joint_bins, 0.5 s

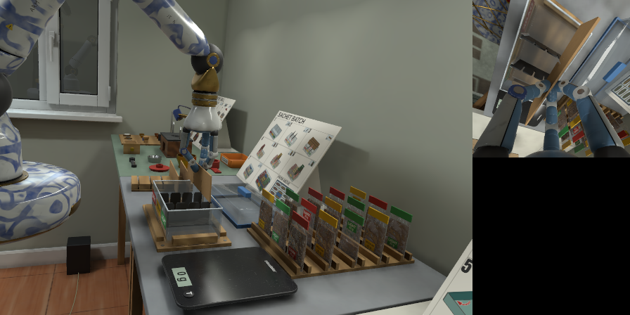R joints 2 26 19 106 -9 49 6, 491 128 151, 1 1 -100, 96 26 1, 0, tips 0 -9 146, 6 4 146, -5 4 146. Torso joints 512. Base. Camera 478 -715 367, 11 97 -21, 99 -10 9

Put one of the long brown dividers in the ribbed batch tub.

133 142 133 130 121 116 130 45 128 128 128 128 128 128 128 128 128 128 128 128 128
